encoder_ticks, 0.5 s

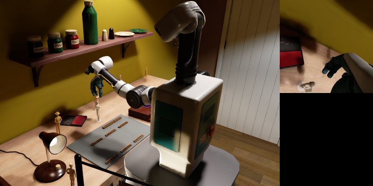R joints 60 2 52 -5 -84 11, 674 -274 1062, -15 4 -99, 96 -24 -16, 45, tips 15 17 124, 24 77 125, 6 76 125, -10 40 66, -21 39 59. Torso joints 433. Base. Camera -307 642 1684, 53 -73 -42, -80 -60 2
2726,2076,2640,1996,1091,2176,45,15,17,124,24,77,125,6,76,125,-10,40,66,-21,39,59,433,0,0,2048

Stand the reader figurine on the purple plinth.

2715,2091,2638,2097,1110,1989,45,15,16,125,24,77,125,6,77,125,-10,40,66,-21,39,59,433,0,0,2048
